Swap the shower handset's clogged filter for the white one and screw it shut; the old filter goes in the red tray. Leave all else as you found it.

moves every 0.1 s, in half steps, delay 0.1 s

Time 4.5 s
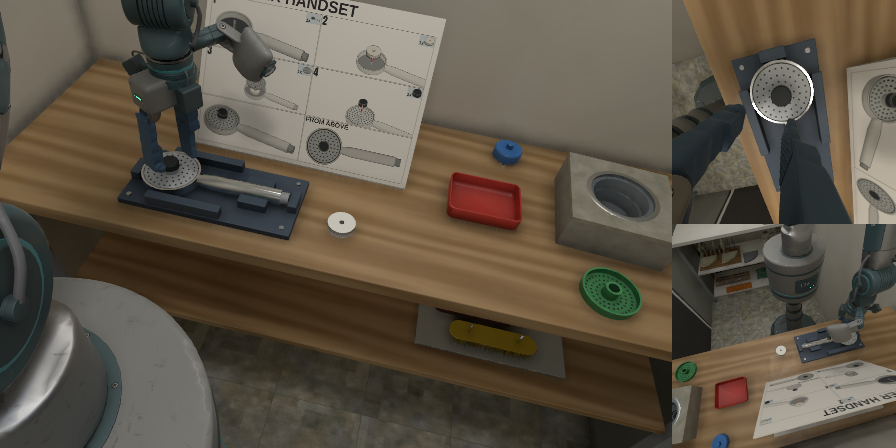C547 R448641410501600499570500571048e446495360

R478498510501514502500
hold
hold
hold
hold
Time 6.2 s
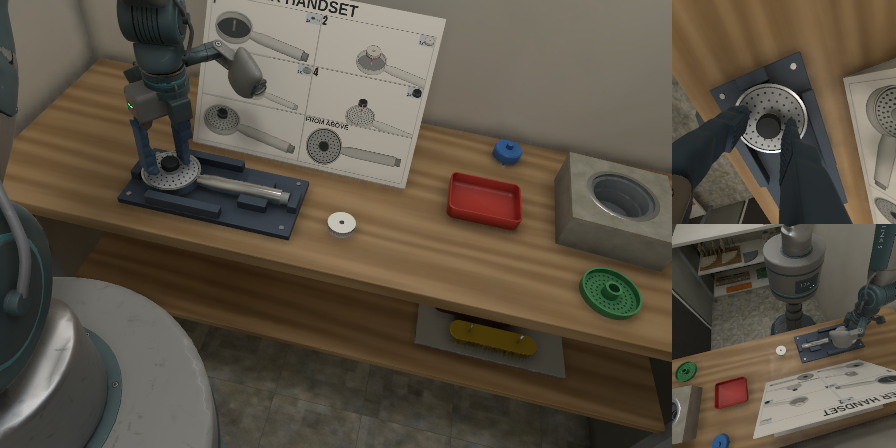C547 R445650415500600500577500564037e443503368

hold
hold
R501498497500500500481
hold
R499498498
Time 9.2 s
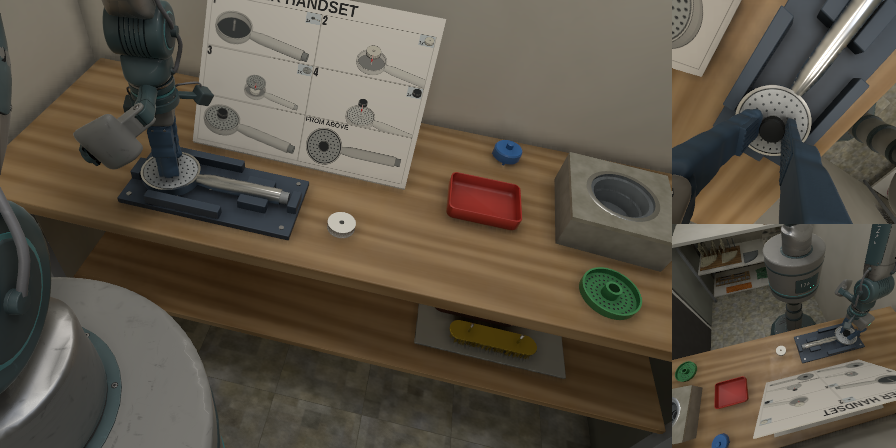C547 R442651409499600500525500403028e442501366

R511498506500404500500
R506498504502428499513
R503498501502460499500
hold
R501498497500498500500
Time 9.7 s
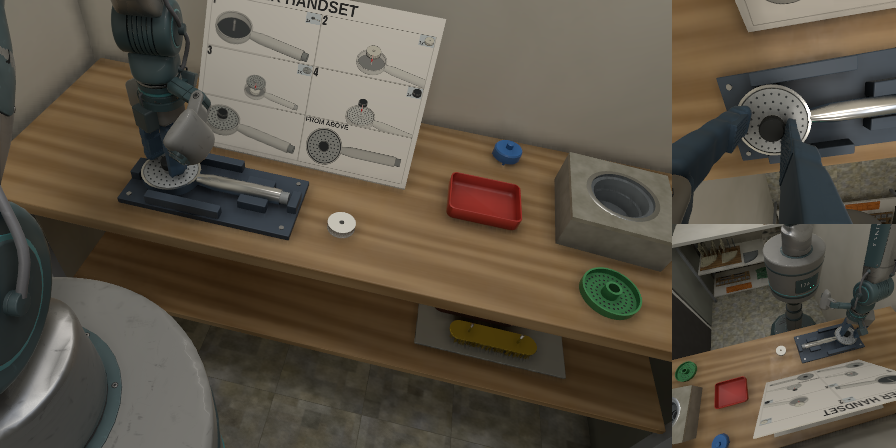C547 R444651410500600500580500440041e443502367

R500498496500504500500
R500498491500528500500
R499496487500556500500
R494496487500586500500
R486498489500608500500
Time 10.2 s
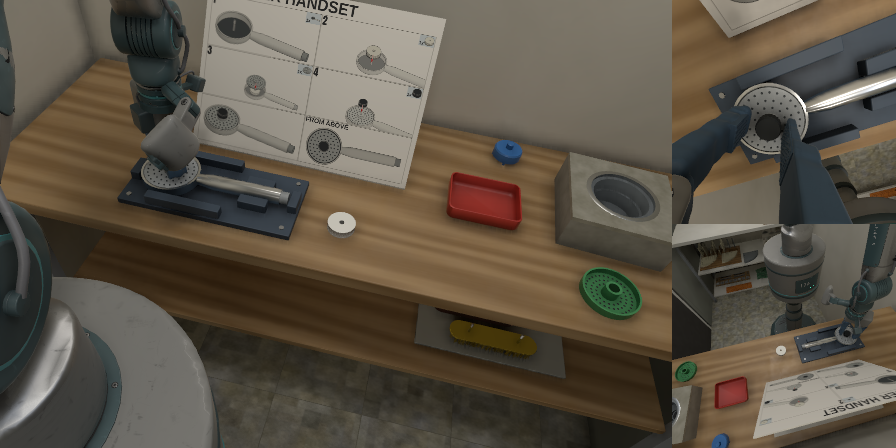C547 R444651409500600500559500420041e443501366

R481498493500618500500
R481498498500620500500
R481498502500620500500
R482498504500620500500
R484498508500620500500
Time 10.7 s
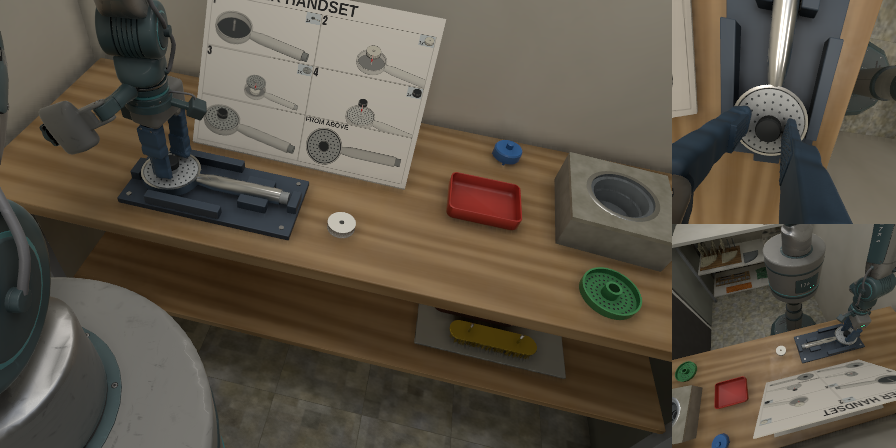C547 R439651408500600500456500410041e440501366

R488498512500620500500
R490498516500618500500
R494498516502618499500
R499498516502620499500
R503496516502620499500
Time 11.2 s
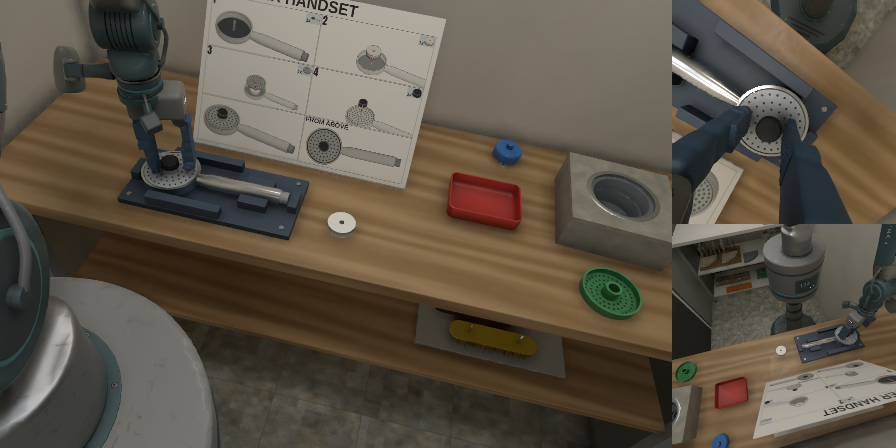C547 R437651412501600500400501500041e438503367

R508496516502618499500
R511498515502618499500
R514498511502618499500
R517498508502620499500
R518496505502620499500
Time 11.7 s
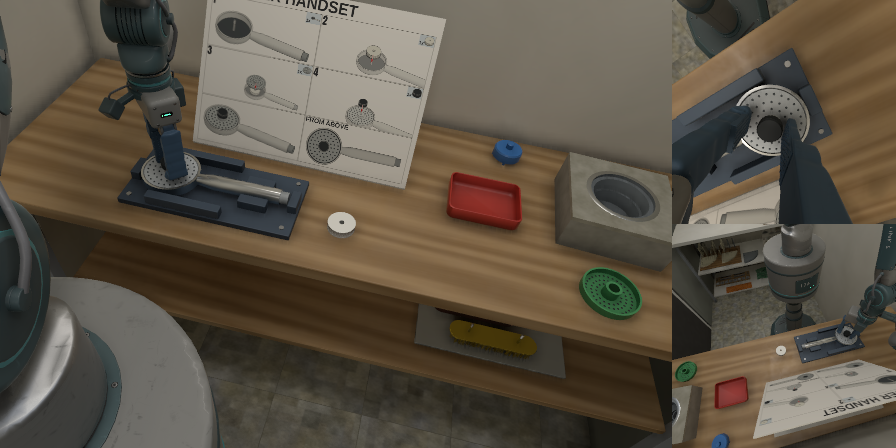C547 R439651416500600500456500590041e440504368

R518498501502618499500
R518498496499618498500
R517498490499616498500
R514498492499596498500
R508498490499572498495
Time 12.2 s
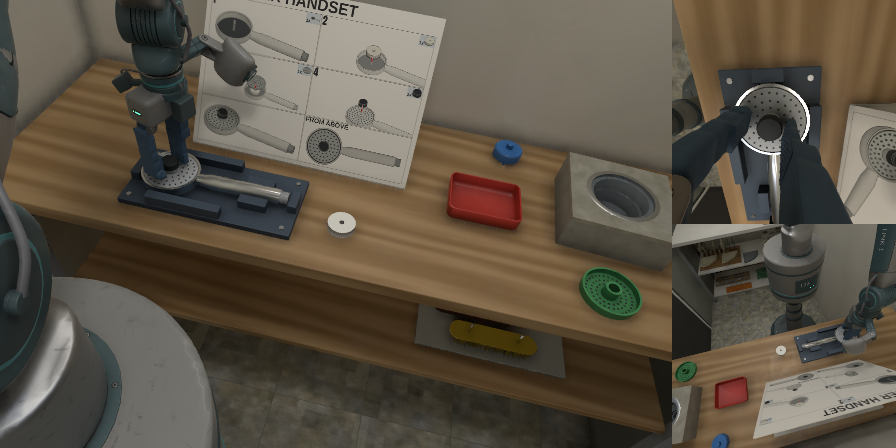C547 R444651416500600500559500581041e443504368

R500498491500540500500
R496496491502512499477
R495496494
hold
hold
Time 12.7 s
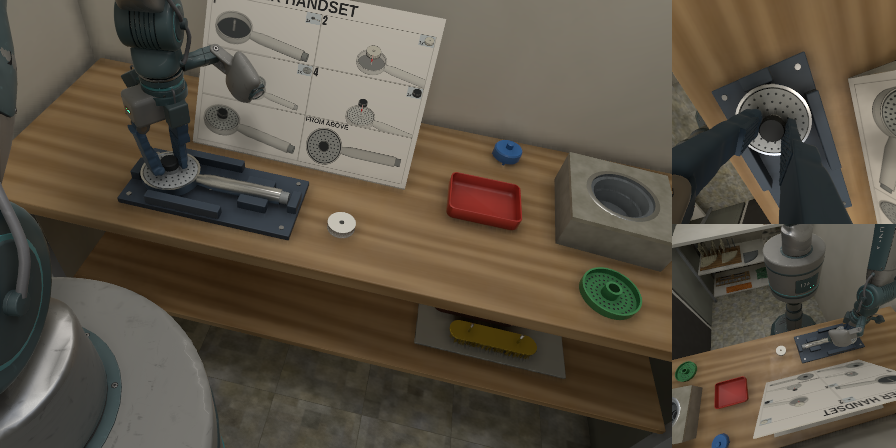C547 R444651414500600500577500564029e443503368

R500496500500496500500
R498496501500474500500
R495496503500444500500
R491498504500414500500
R488498503500392500500
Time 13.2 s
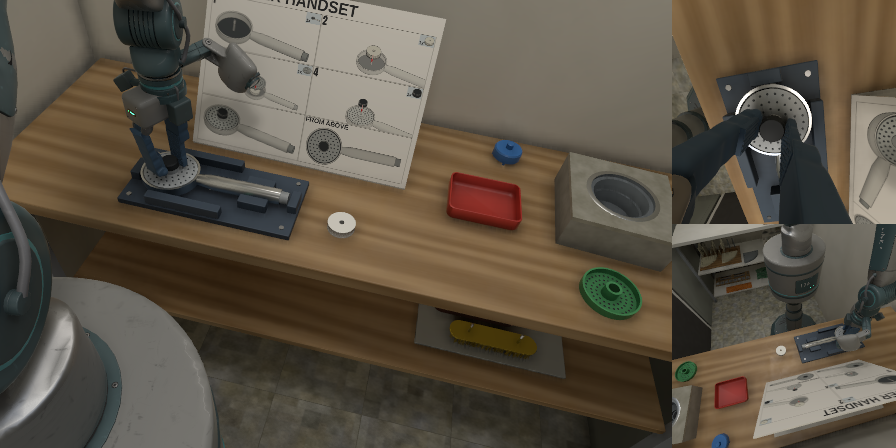C547 R443651415500600500556500583029e442504368

R485496500500382500500
R486496498500382500500
R487496495501382502500
R487496491501380502500
R489496490498380501500
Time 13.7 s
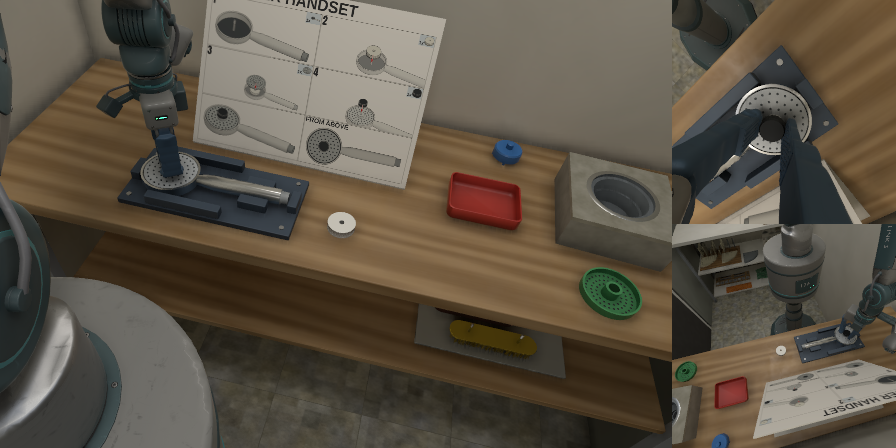C547 R439651415501600500452500588029e440504368

R492496486498382501500
R493496485498382501500
R497496484498380501500
R501496482498380501500
R503498483500382500500
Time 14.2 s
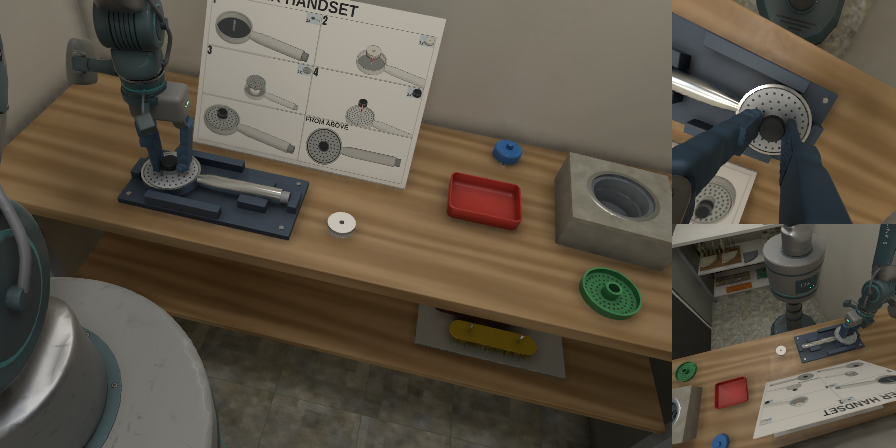C547 R438651412500600500400500495029e439502367

R506496484500382500500
R509496487499380498500
R513496490499380498500
R514496492499380498500
R513496494499380498500
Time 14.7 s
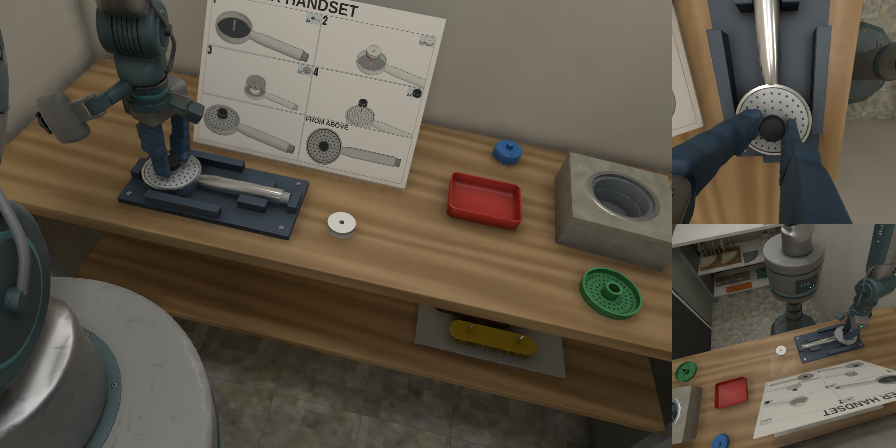C547 R440651409499600501460500409029e440501366

R514496498499382498500
R514496502499382498500
R513496505500384500500
R511496504500402500500
R508498503502428499512
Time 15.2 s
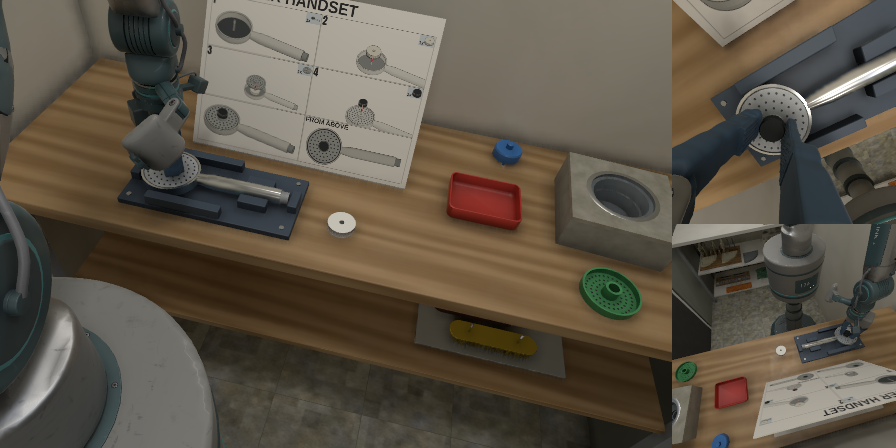C547 R443651410499600499562500421029e443501366

R503498501502460499500
hold
hold
hold
hold
R501498493500528500500
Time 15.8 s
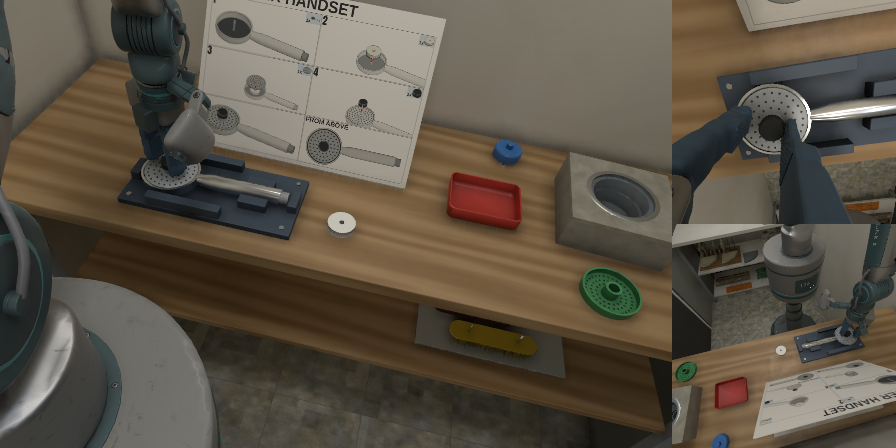C547 R444651410500600500580500439041e443502366

R500498487500558500500
R493496485500586500500
R486496489500608500500
R481498493499618498500
R481498498500620500500
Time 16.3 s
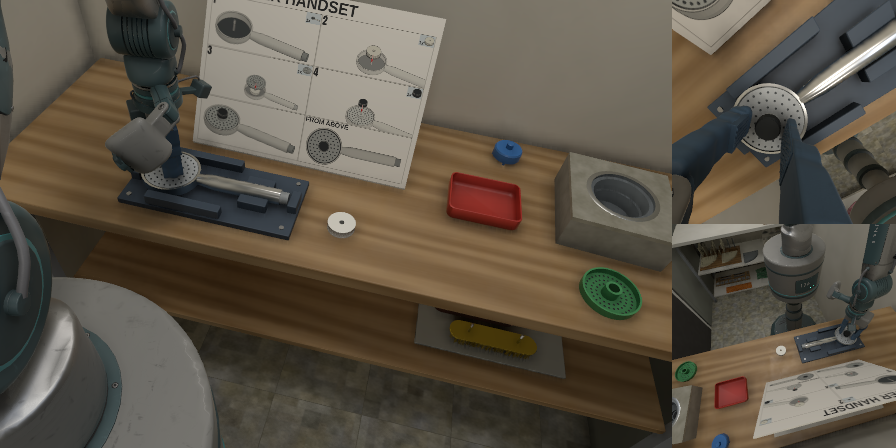C547 R443651408500600500532500405041e442501366

R481498502500620500500
R482498504500620500500
R484498508500618500500
R488498512503618501500
R491498515503620501500
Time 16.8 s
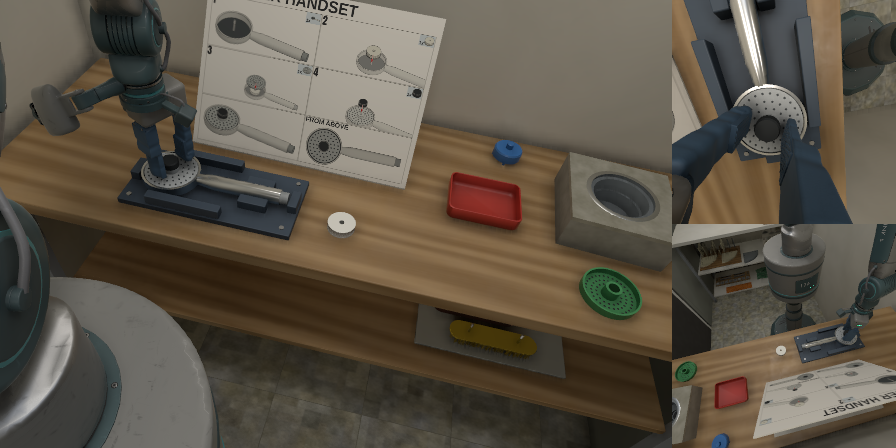C547 R438651409500600499429500430041e439501366

R494498516500620500500
R499498516500618500500
R501498517502618499500
R507498515502620499500
R511496515502620499500
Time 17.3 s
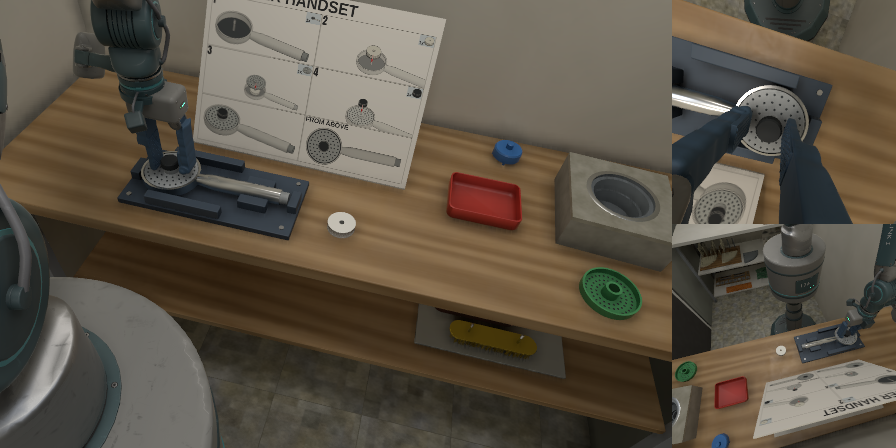C547 R437651414500600500406500533041e438503368

R514496511502618499500
R517498508502618499500
R520498504502618499500
R521498502500620500500
R518496496499620498500
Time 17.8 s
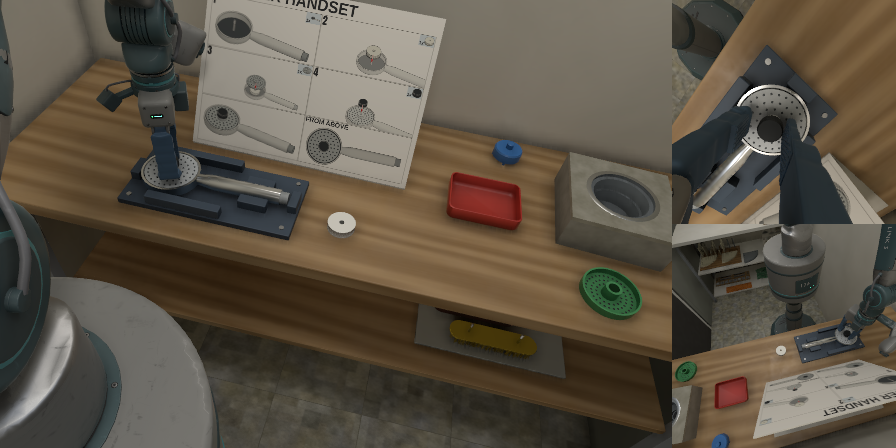C547 R441651417500600500488500599041e441504368

R516498492499614498500
R513498490501596497500
R508498490499572498495
R500496491499540498500
R496498491500514500477
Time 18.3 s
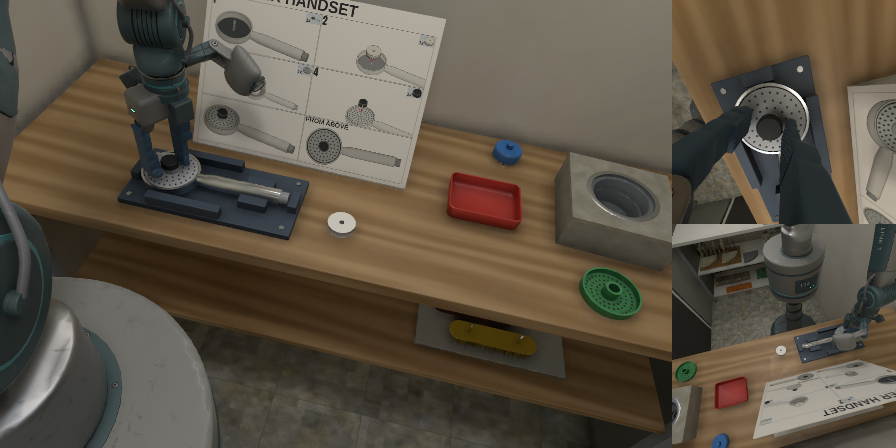C547 R445651415500600500573500568041e443504368

R495498494
R498498496500498500500
hold
R499498498500494500500
R496498500500472500500
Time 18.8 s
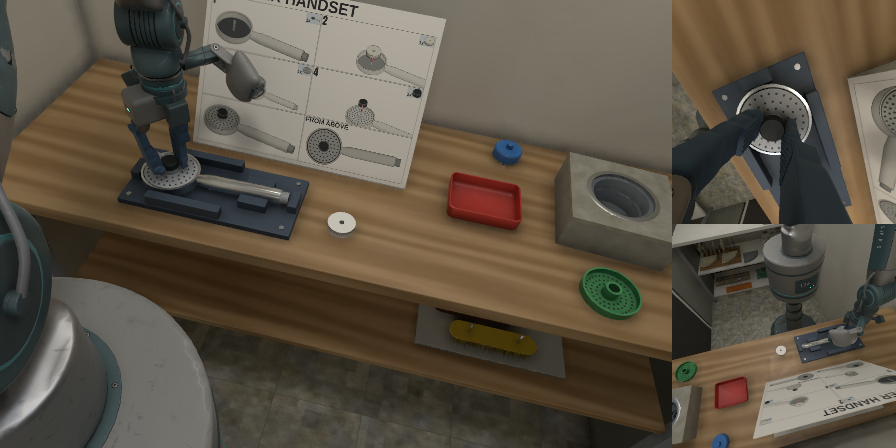C547 R444651414500600500577500564028e443503368

R495498503500444500500
R491498504500414500500
R488498503500394500500
R486498502500384500500
R486498498498380501500
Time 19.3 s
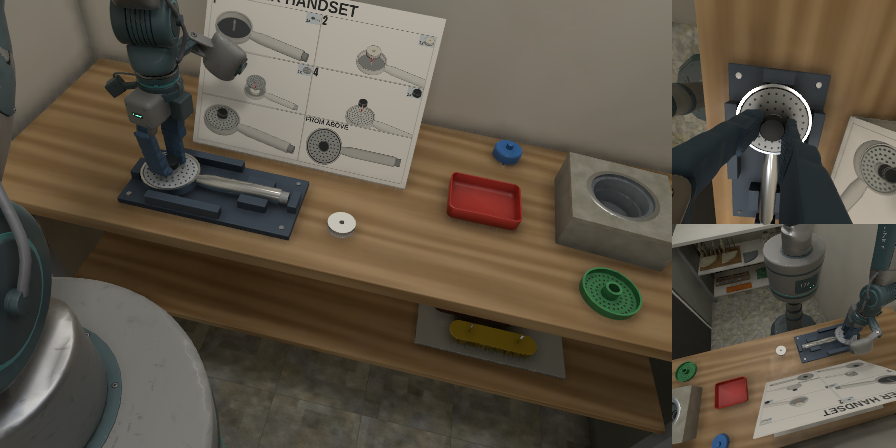C547 R442651416501600500528500596028e441503368

R487498495499380503500
R487498491499382503500
R488498488500382500500
R492498486500380500500
R492498484498380501500
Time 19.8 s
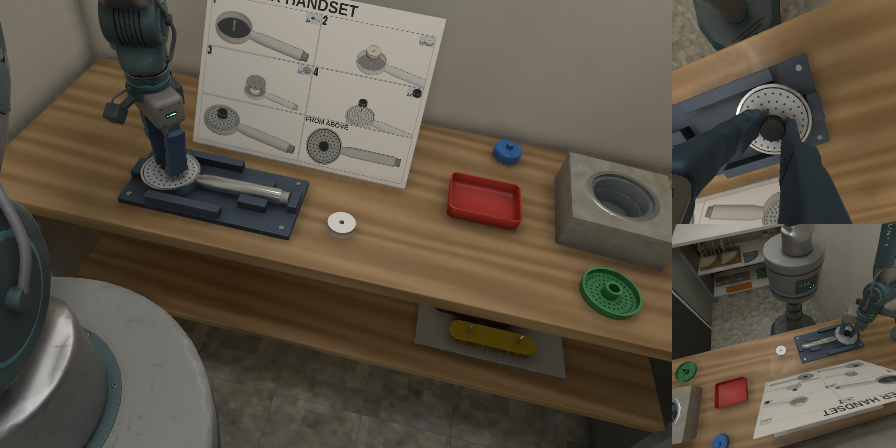C547 R439651415500600501426500567028e439503367

R497498484498382501500
R501498482497382499500
R503496483497380499500
R506496484497380499500
R509498487499382498500
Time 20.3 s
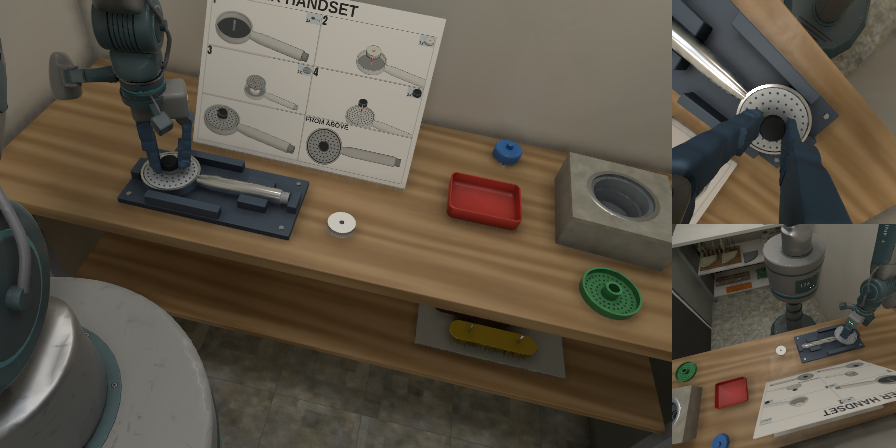C547 R438651411500600501407500463028e439502366

R512496488499382498500
R514496492499380498500
R515496495497380499500
R514498498499380498500
R514498502500380500500
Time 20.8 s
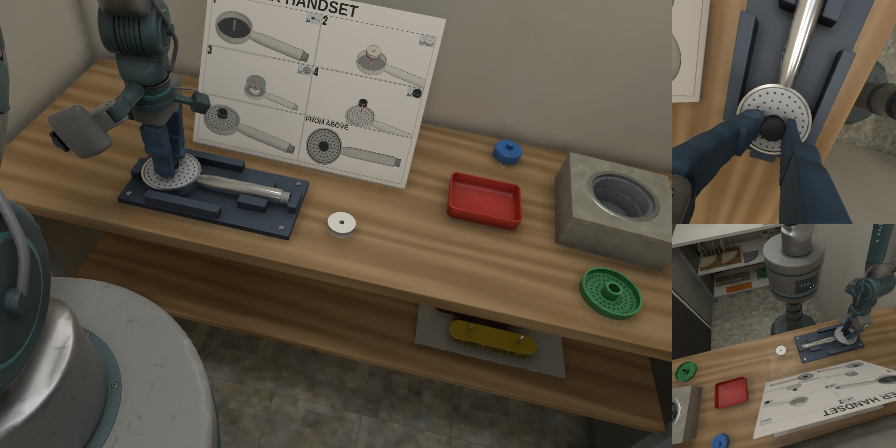C547 R441651409499600500492500400028e441501366

R513496505500384500500
R511496506500404500500
R508498503502428499513
R503498501502460499500
hold
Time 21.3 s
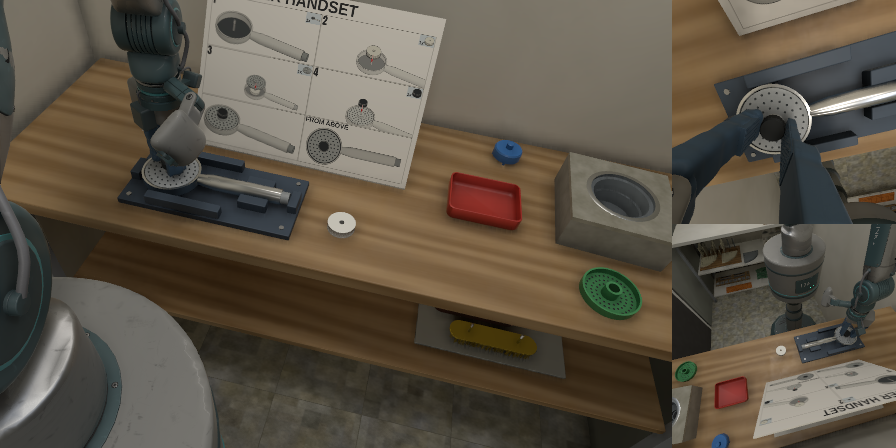C547 R444651410500600500576500435028e443501366

hold
R500498496500506500500
R500498491500528500500
R500496487500556500500
R493496485499586498500
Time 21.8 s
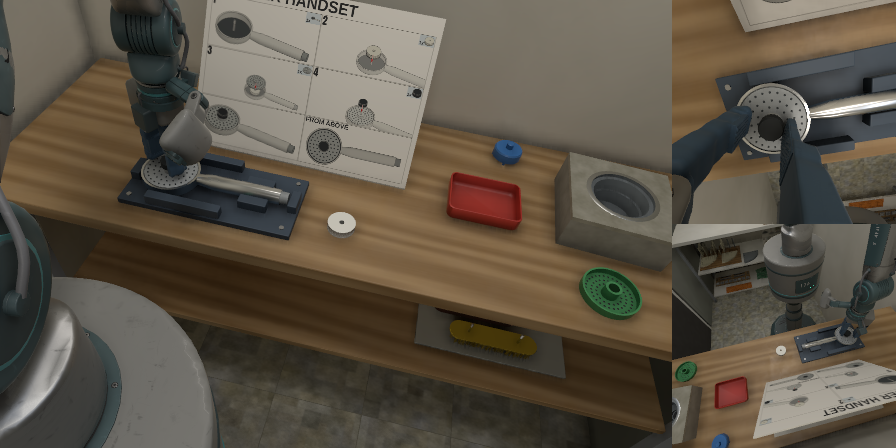C547 R444651409500600500574500433041e443501366

R486496489499608498500
R481498493497618499500
R481498498498620501500
R481496502498618501500
R480496505500618500500
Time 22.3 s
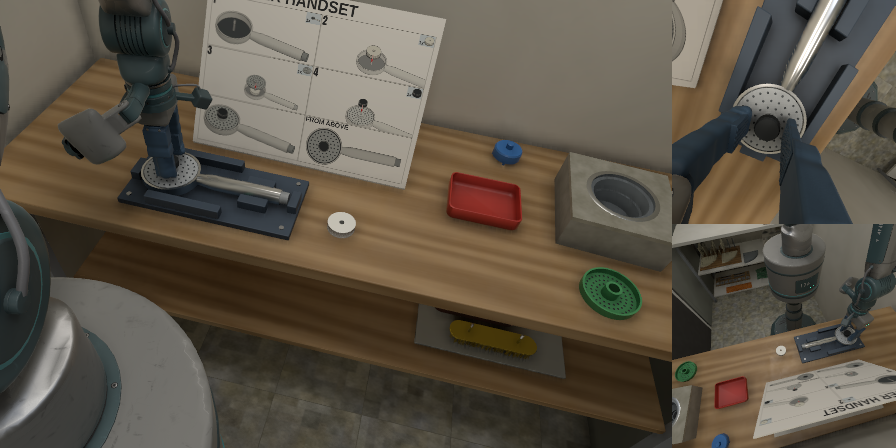C547 R441650408500600498487498401041e441501366

R482496508500620500500
R486498513501620502500
R492498517501618502500
R497496517501618502500
R499496518501620502500
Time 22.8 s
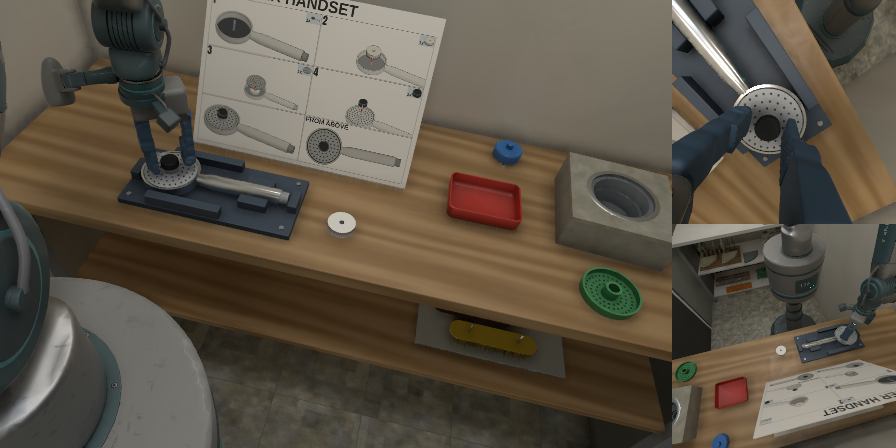C547 R437650411498600499406498467041e439502366

R501496517501620502500
R507498515503618501500
R511498515503618501500
R515496513502620499500
R518496510502620499500
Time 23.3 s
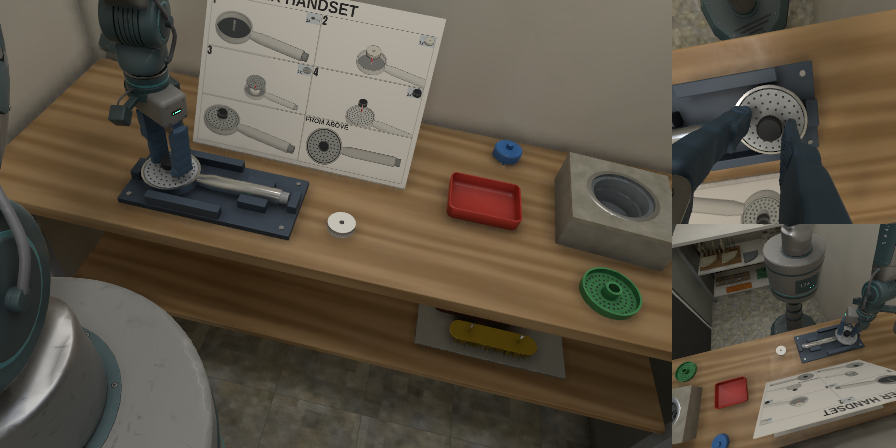C547 R438650415497600503429496570041e440502367

R519496502504618498500
R519498498502618499500
R518496496502618499500
R519496493501616497500
R516496491501598497500
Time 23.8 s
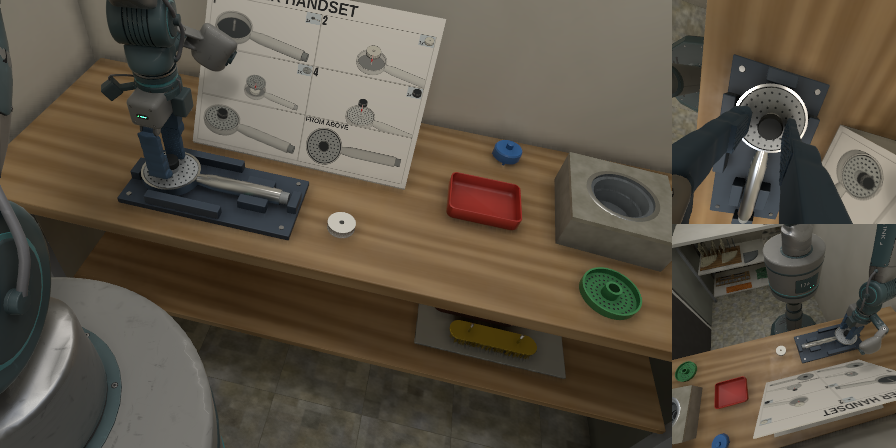C547 R443650417501600505531495595041e442502367

R508498490501572497495
R500498491499540498500
R494498492
R495498494
hold
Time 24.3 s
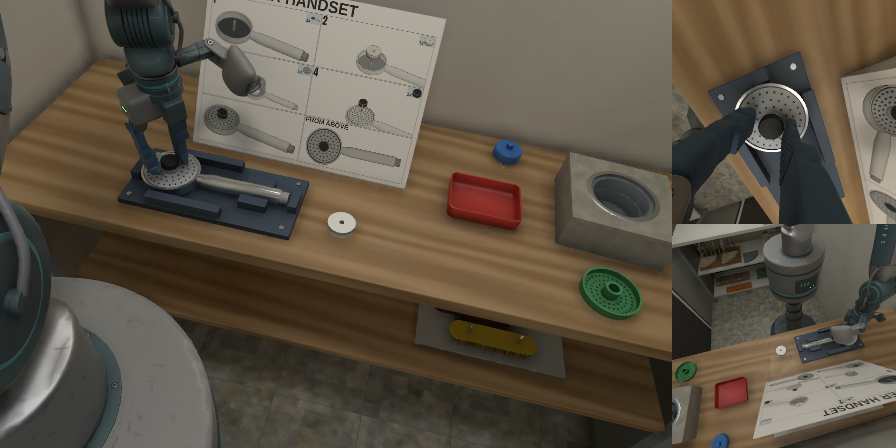C547 R444650415505600504577494563036e441502366

hold
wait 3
R499498498500500500482
hold
hold
hold
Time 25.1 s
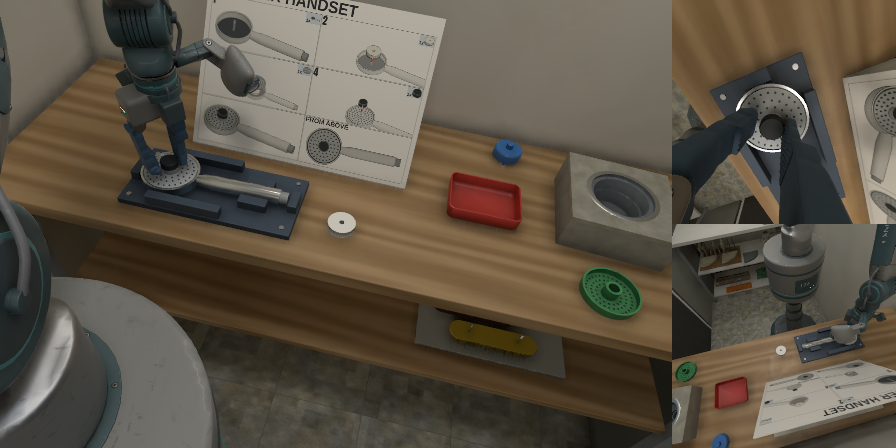C547 R444650415505600503577494564029e441502366

hold
hold
R500498500501486502500
R496498502501460502500
R493498503500428500500
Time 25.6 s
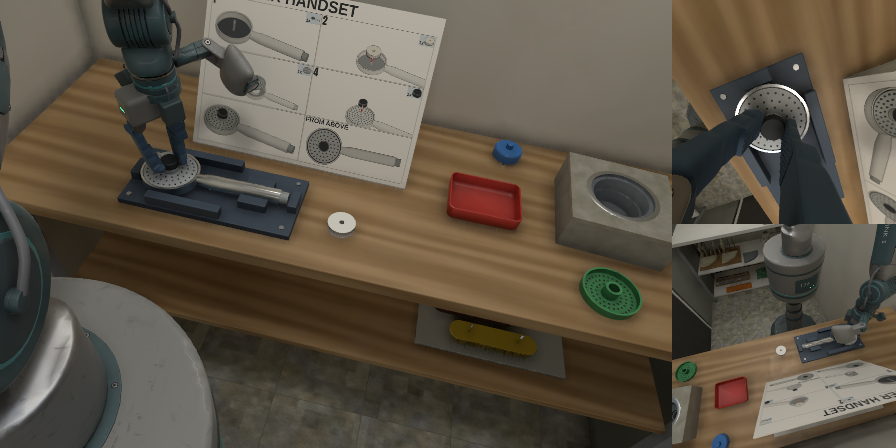C547 R444649415505600504574494567027e441502366

R488498503500402500500
R486498502501386502500
R485498500501382502500
R485498496501382502500
R486498493500380500500
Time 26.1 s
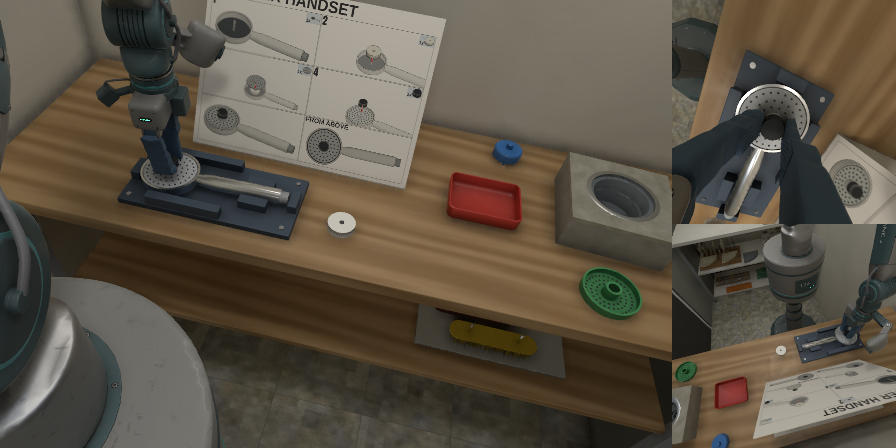C547 R441649416500600506495494600027e441501366

R487498491498380501500
R490498487498380501500
R491498484498380501500
R494498483498380501500
R499498483498380501500
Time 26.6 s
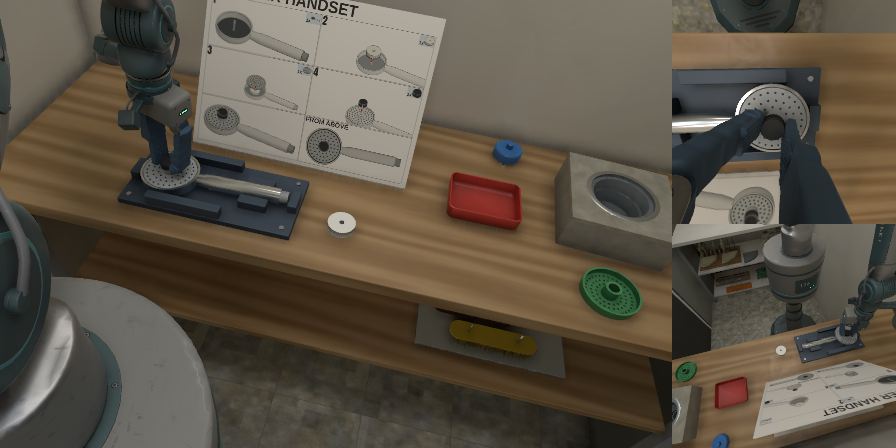C547 R438649414495600503408494539027e441501366

R502498481498380501500
R505498482499380498500
R509496485499380498500
R511496486499382498500
R513498490499382498500
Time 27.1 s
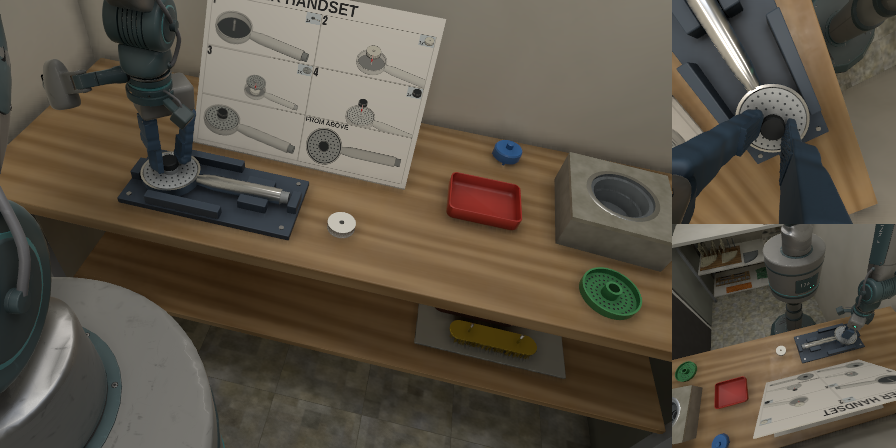C547 R438649410495600497424494435027e441501366

R515498493499380498500
R516498497500380500500
R515496500500382500500
R514496502500382500500
R511498506500392500500
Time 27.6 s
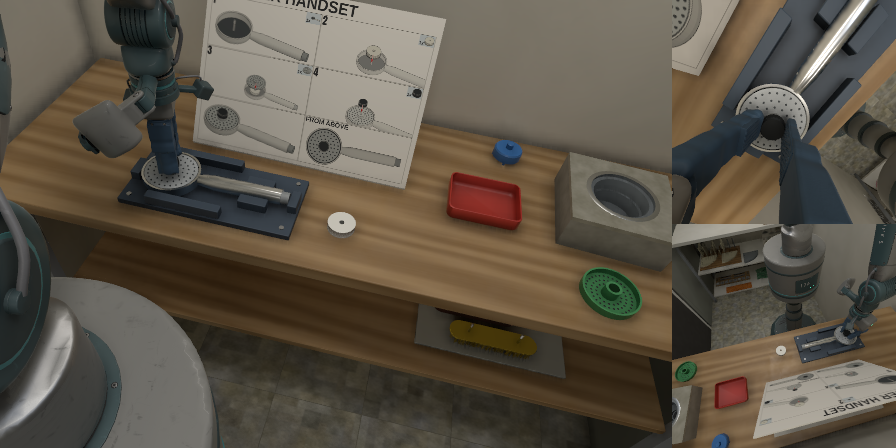C547 R442649409501600494525494403027e441501366

R509498505502414499500
R505496502501444497500
R502492499501476497500
R500490500500494500500
hold
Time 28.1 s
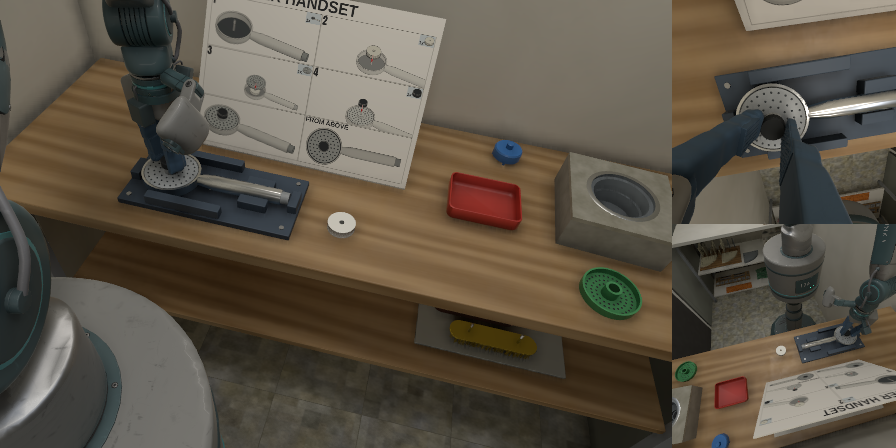C547 R444649410505600496579494439027e441501366

hold
hold
R494480507500504500500
R488466521500506500500
R474472545500512500500
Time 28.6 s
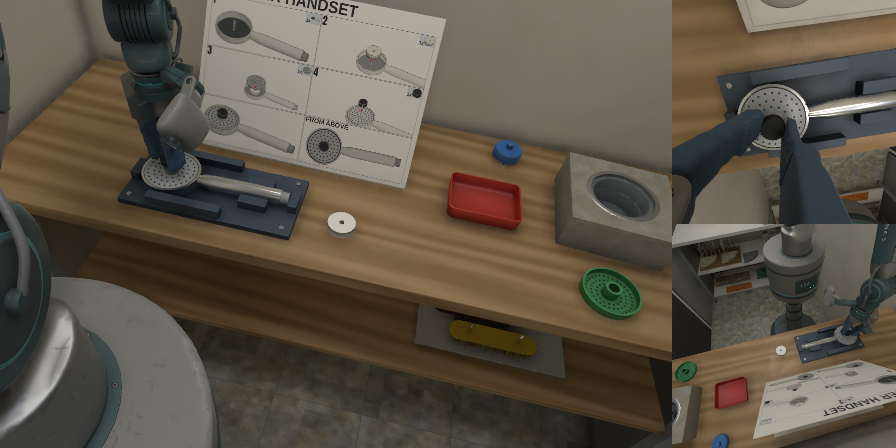C547 R444647411505600496579494439027e441500365

R463490568500518500500
R454502583500522500500
R450506587502522499500
R451508586503522501500
R454514583503522501500
